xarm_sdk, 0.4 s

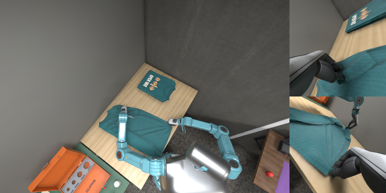R 440 76 38, -1 1 -100, 34 94 0, 0, tips 15 38 125, 22 51 126, 4 51 127. L 538 510 70, -1 0 -100, -97 -25 0, 0, tips 14 -37 125, 21 -49 125, 4 -48 125. Base. Camera 105 294 1385, 42 3 -91, 3 -100 -2
right.set_servo_cartesian([440.4, 76.4, 38.1, 179.8, -0.4, 159.9])
right.set_gripper_position(0)
right.move_thumb(14.7, 37.6, 125.4)
right.move_index(21.6, 51.4, 125.8)
right.move_middle(3.8, 51.5, 126.6)
left.set_servo_cartesian([537.5, 510.2, 69.8, 179.7, 0.2, -75.3])
left.set_gripper_position(0)
left.move_thumb(14.2, -37.0, 125.1)
left.move_index(21.4, -48.8, 125.2)
left.move_middle(4.3, -47.8, 125.2)
base.move(0.0, 0.0, 0.0)

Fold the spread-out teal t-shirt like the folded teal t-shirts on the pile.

right.set_servo_cartesian([434.1, 78.9, 46.1, 179.8, -0.4, 160.9])
right.move_thumb(21.3, 82.6, 99.5)
right.move_index(17.8, 23.5, 110.0)
right.move_middle(5.4, 34.1, 116.4)
left.set_servo_cartesian([532.3, 514.9, 75.7, 180.2, 0.1, -75.3])
left.move_thumb(21.2, -81.9, 99.1)
left.move_index(17.5, -21.3, 108.7)
left.move_middle(5.3, -32.8, 116.2)
base.move(-0.1, 0.0, 0.0)
